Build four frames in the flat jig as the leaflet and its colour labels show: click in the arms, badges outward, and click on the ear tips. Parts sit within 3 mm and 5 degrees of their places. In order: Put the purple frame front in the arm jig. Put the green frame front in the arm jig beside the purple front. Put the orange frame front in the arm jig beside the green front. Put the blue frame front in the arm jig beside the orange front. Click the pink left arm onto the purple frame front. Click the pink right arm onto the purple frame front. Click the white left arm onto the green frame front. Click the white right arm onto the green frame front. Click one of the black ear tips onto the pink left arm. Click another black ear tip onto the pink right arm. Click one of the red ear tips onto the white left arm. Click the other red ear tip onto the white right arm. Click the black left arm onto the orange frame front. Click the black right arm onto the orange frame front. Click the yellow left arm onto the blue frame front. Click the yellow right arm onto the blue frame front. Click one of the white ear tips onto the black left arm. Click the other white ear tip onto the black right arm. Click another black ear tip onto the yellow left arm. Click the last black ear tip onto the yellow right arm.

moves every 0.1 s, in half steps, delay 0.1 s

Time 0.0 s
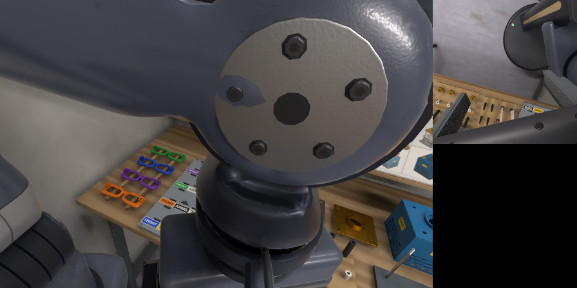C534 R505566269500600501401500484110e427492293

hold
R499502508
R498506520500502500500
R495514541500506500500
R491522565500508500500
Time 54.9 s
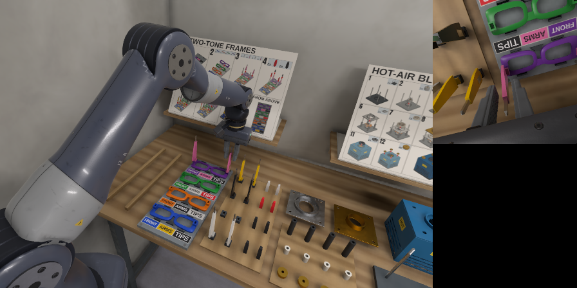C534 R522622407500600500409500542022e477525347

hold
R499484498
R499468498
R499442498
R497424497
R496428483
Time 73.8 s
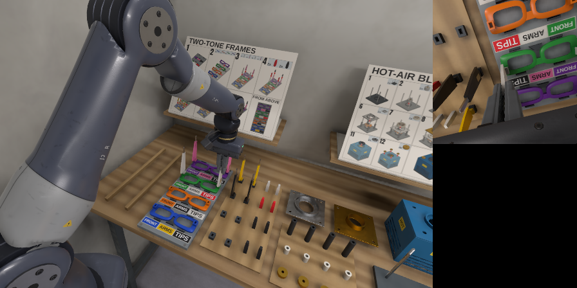C534 R513622388500600501409499541004e471513336

hold
hold
hold
R499502498
R499504498500500500518
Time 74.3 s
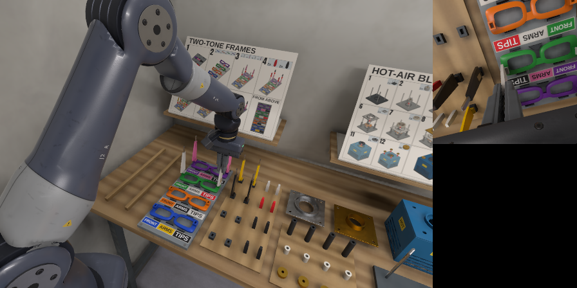C534 R513621388499600501409499541004e471512335

R499504498
hold
hold
hold
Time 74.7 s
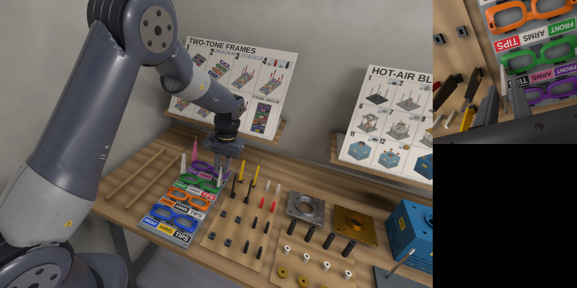C534 R513622388499600501409499541022e471513336

hold
R500486500
R500470500
R499446498
R500428497
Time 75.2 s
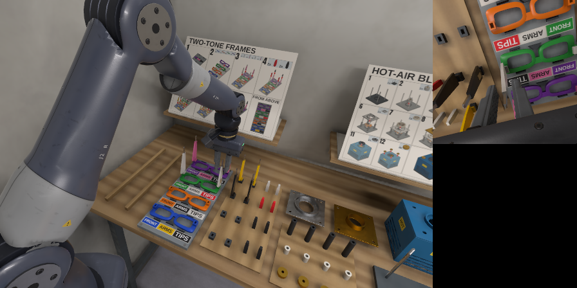C534 R513619388499600501409499541022e471512335

R507432489
R513452478
R525484458
R538510440
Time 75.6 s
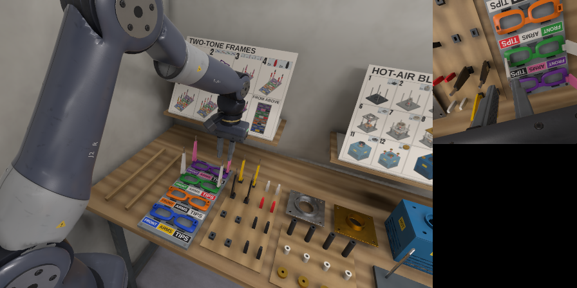C534 R514607386499600501409499541022e467507329

R549524425
R556530417
R554534415
R553536417
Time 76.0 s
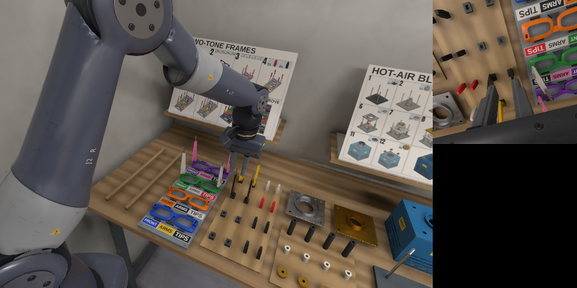C534 R525610370499600501409499541022e472506323

R551544421
R545552432
R528558456
R512558477
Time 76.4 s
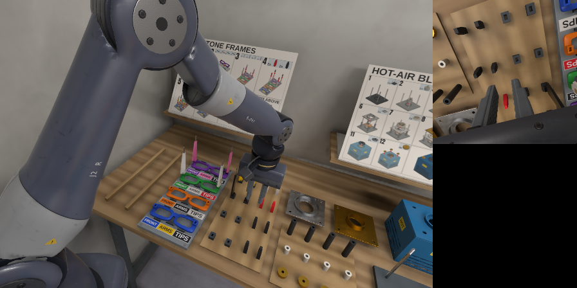C534 R536620353499600501409499541022e481509319

R504544492
R500524497
R499510498
hold
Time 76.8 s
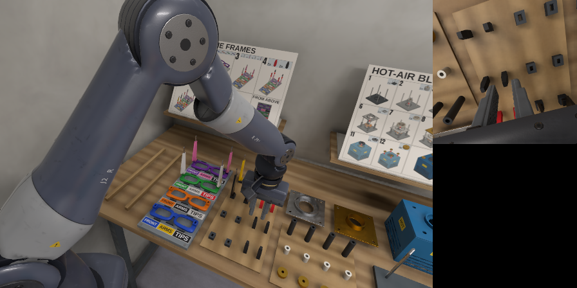C534 R538629350499600501409499541022e486513320

hold
hold
R500510500500502500500
R500524500
R498538501502502499500
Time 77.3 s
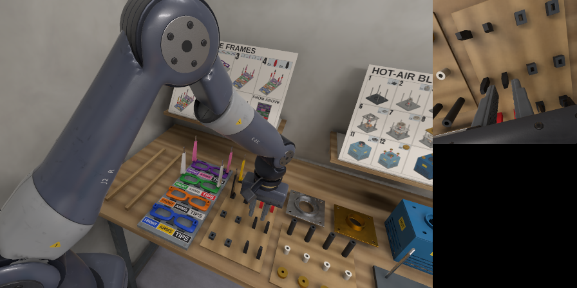C534 R538631350499600501409499542022e486514320

R497544500
R498534501
R500522500
R499510498
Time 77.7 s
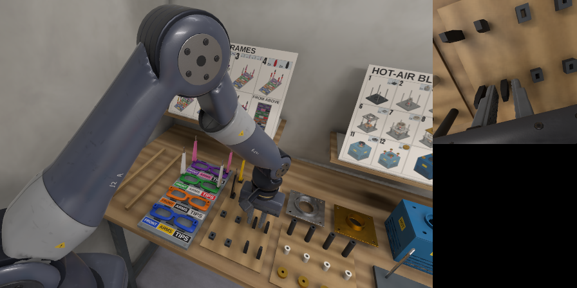C534 R538639351500600501410499543022e490518322

hold
hold
R500498500500500500478
hold
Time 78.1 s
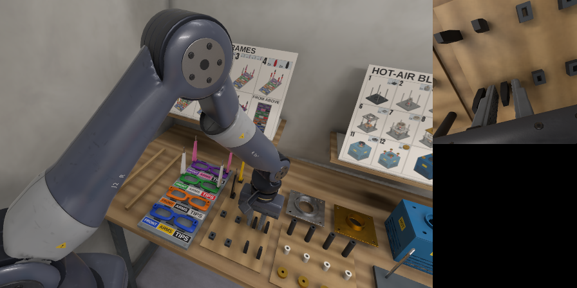C534 R538640350500600501410499543022e491518323

hold
hold
hold
hold
R497488500
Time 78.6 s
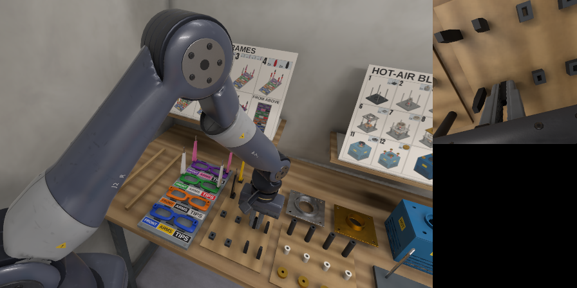C534 R538640350500600501410499543009e491518323

R497470500
R499446498
R499424498
R495406504
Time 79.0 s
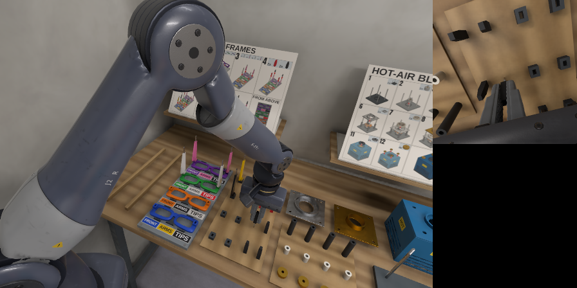C534 R538632350500600501409499543009e488515321

R489400515
R476408533
R464424551
R454444570
